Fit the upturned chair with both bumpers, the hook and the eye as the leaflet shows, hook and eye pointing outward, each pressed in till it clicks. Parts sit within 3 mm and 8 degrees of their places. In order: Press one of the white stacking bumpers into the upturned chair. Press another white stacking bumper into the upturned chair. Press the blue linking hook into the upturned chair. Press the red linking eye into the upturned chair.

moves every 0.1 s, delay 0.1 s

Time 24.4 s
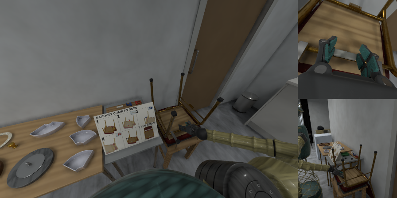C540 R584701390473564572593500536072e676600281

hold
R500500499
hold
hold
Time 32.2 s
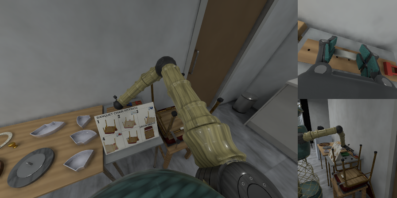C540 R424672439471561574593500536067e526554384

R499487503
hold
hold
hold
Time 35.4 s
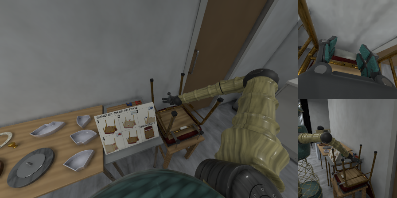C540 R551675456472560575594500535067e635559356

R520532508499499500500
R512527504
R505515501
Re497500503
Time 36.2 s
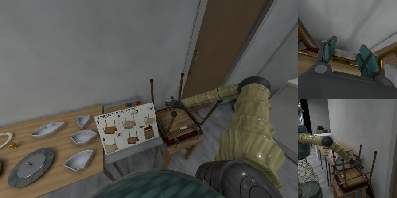C540 R559690460472561574593500536067e636569357

hold
R499498499
R498498499
hold
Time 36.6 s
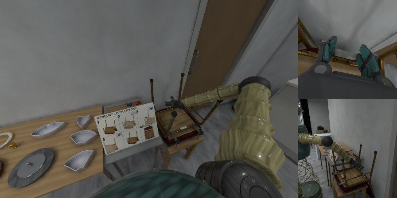C540 R559689459472561574593500536067e636569357

hold
hold
R501506497
R501513495500500499500
R501515495
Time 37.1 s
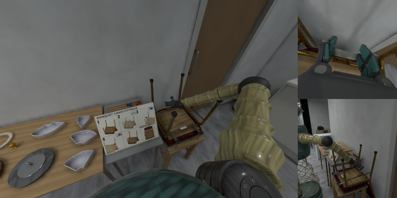C540 R559691459472561574593500536067e636570357

R501515497
R501512498
R501509498
R500507499
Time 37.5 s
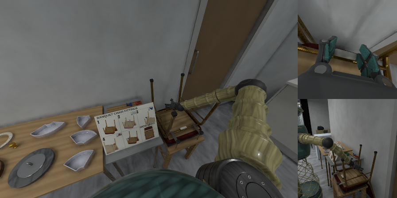C540 R559697458472562574593499536067e635573358

R499505500
R499505499
R500504499
R500502500
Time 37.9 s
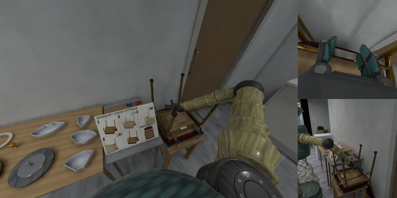C540 R560700458472562574593499536067e634575359

hold
hold
hold
R499500500
R499502500
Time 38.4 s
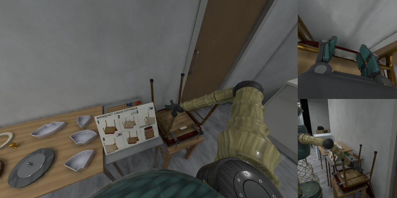C540 R560701458472562574593500536067e634576359

R500504499
R500505499
R500505500
R500507500
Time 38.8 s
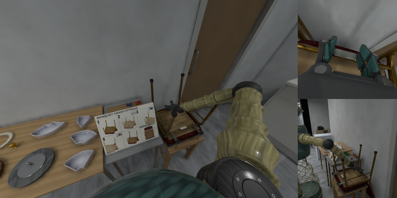C540 R560702458472561574593500536067e633577360

R500509500
R500511500
R500513500
R500501501500500500500
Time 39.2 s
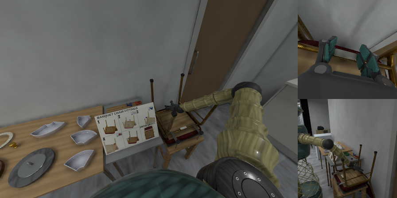C540 R560702458472561574593500536067e633578360

hold
R500501500
hold
hold
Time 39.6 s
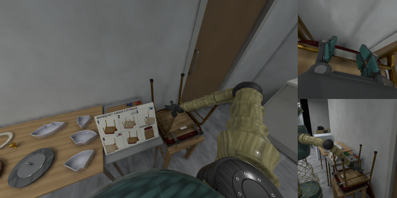C540 R559702458472561574593500536067e634578359

hold
R500499500
R500497500
R500497500500500499500
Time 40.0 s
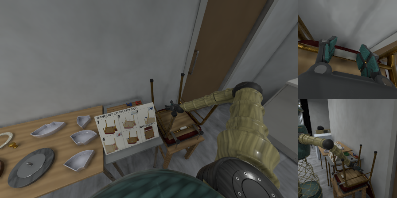C540 R559702458472561574593500536067e634577359

hold
hold
R500498500500500499517
R500499500
hold
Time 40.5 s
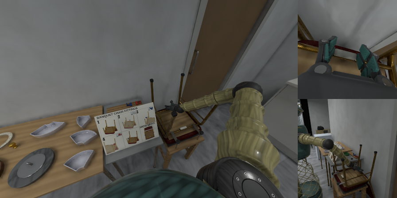C540 R560702458472561574593500536072e634577359

hold
hold
hold
hold
R499487499
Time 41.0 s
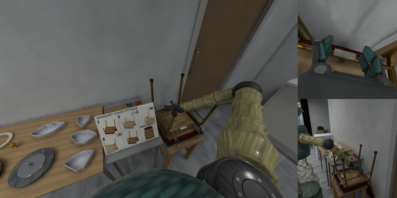C540 R560702458472561574593499536084e633577359

R497474498
R491465494499497500500
R483462488498494499500e515484486
R472463482498491499500
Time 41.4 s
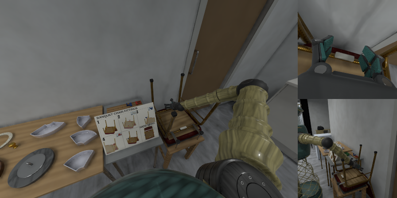C540 R558693457471562573593499537084e636571357

R463467477497488499482
R458472475497486498500
R456475474497484498500
R456477473497482498500
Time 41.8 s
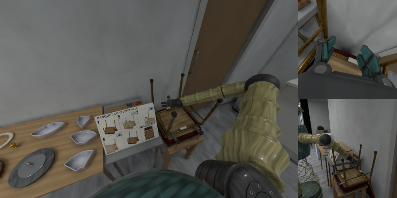C540 R544679447461565565585499552066e638563354

R457477474497482498500
R458479477497482498500
R458480481497481498500
R458482484496481498500
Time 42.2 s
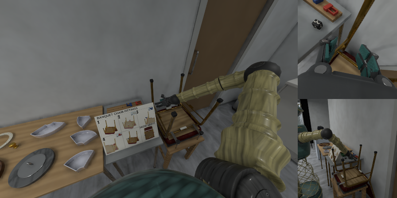C540 R526669436448568551569499573066e630549358

R457483488497481497500
R456486494497481496500
R455487499497481495500
R454489504498481494500
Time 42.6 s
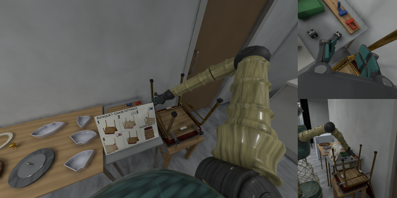C540 R508662431439573532546500589066e613535365

R454491508498482494500e438480518
R453494511499482494500e438488517
R453496514500482494500e439494516
R453497516500482494500e442501515
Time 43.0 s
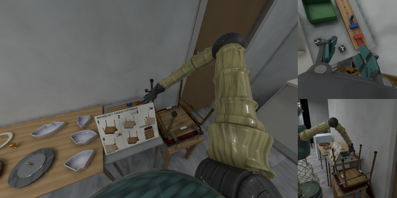C540 R488658434440579513520499598066e586525373

R454500516500482495500e447509514
R455502516500481497500
R457505515500482498500
R460509515499483499500
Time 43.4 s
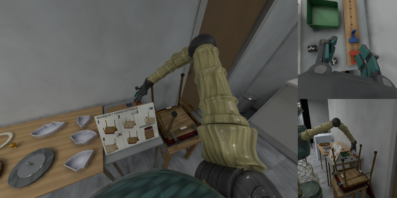C540 R468658440444583496491499600066e562529379

R462514514499483500500
R471520510500486501500
R481523506500492501500
R492515503500497501500
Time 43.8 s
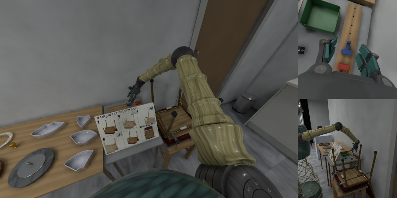C540 R452664446448583481467501594066e545543384

R497505501
R500499500
R500499499501500500500
R500500500
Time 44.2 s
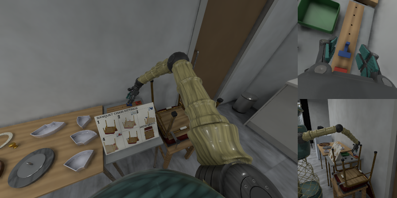C540 R450668447448583479464501593066e542548385

R500507501
R500515501
R500520501
R500521501501500500500
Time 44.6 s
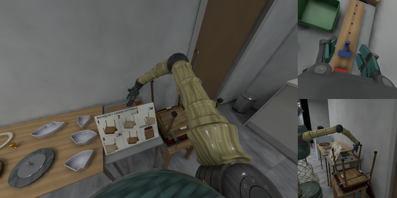C540 R450672447448583480464500593066e541551386

R500517500
R500513499
R499508499
R499506499
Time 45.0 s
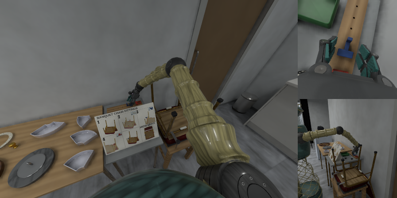C540 R450679447448583480464500593066e540556387

hold
R500501500
R500500499500500500473
R500500499
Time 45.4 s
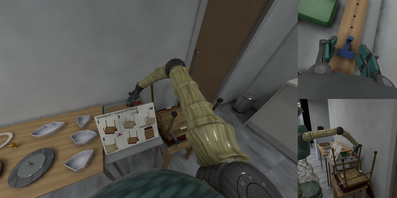C540 R450681447448583480464499593066e540557387

hold
hold
hold
hold
R500493500
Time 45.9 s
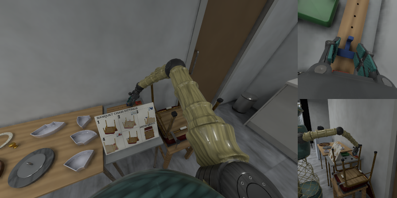C540 R450681447448583480464500593049e540558387

R499487499
R495481498
R490478496e499485497
R486477495e497485497
